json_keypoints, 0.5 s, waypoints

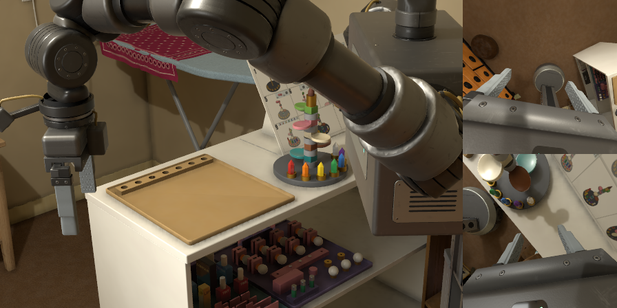R -1 -829 944, 25 7 -97, 28 -96 0, 70. L 547 285 1221, 0 0 -100, 0 -100 0, 110. Camera 310 1188 1688, 3 -91 -40, -100 -2 -3
{"right": {"points": [-31.4, -837.1, 1059.8, -13.9, -785.7, 943.7, 11.4, -872.0, 944.1]}, "left": {"points": [547.3, 285.3, 1341.1, 547.2, 220.3, 1221.1, 547.2, 350.3, 1221.1]}}

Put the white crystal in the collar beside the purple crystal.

{"done": true}
